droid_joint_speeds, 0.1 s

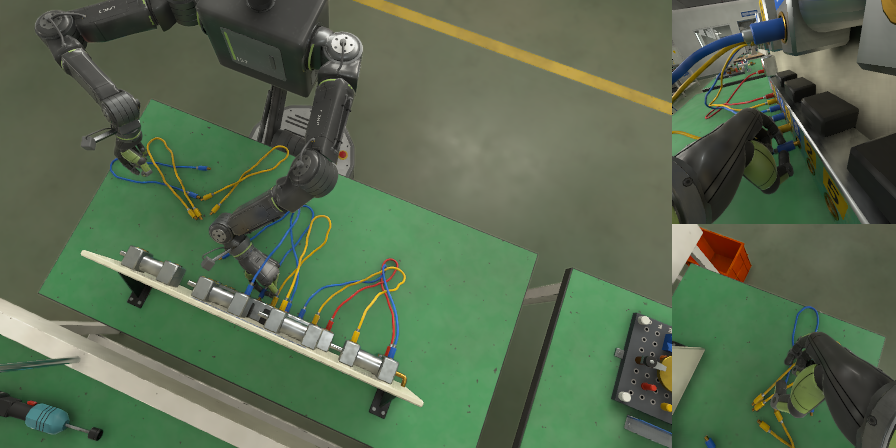R joints 93 50 -85 117 -104 93 -11, 483 -176 999, 39 52 -76, 1 -83 -56, 14, tips 17 26 107, 18 68 108, 6 44 74, -10 41 66, -21 39 59. L joints 95 14 -127 70 -124 90 -18, 641 242 893, 50 23 -84, 0 -96 -26, 1, tips 16 -35 105, 19 -57 107, 7 -45 62, -10 -43 56, -22 -42 51. Torso joints 399. Base. Camera 653 462 2110, -22 -9 -97, -39 92 0

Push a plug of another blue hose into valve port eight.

[0.00, 0.00, 0.00, 0.00, 0.00, 0.00, 0.00, 0.85, 0.000, 0.000, 0.000, 0.000, 0.000, 0.000, 0.000, 0.000, 0.000, 0.000, 0.000, 0.000, 0.000, 0.000, 0.000, -0.03, -0.06, 0.03, -0.15, 0.02, 0.00, -0.01, 1.00, 0.000, 0.000, 0.000, 0.000, 0.000, 0.000, 0.000, 0.000, 0.000, 0.000, 0.000, 0.000, 0.000, 0.000, 0.000, 0.000, 0.000, 0.000, 0.00]
